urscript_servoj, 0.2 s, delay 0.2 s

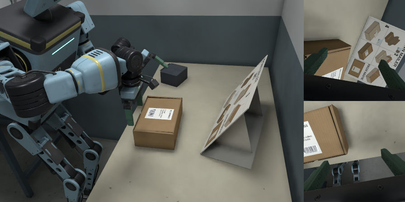R joints 125 37 -99 99 -81 87 -122, 507 -177 209, 0 0 -100, 4 -100 0, 110. L joints 40 -4 -21 132 164 101 -74, 506 146 185, 78 3 -63, 63 5 78, 110. Torso joints 439. Base. Camera 810 -891 771, -26 79 -56, 96 27 -8
servoj([2.1765, 0.6495, -1.7228, 1.7242, -1.4100, 1.5235, -2.1241]) # right
rq_move(0) # right
servoj([0.7061, -0.0634, -0.3724, 2.3008, 2.8598, 1.7662, -1.2958]) # left
rq_move(0) # left
set_torso([0.439])
set_base([0.000, 0.000, 0.0000])

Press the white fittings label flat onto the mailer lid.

halt
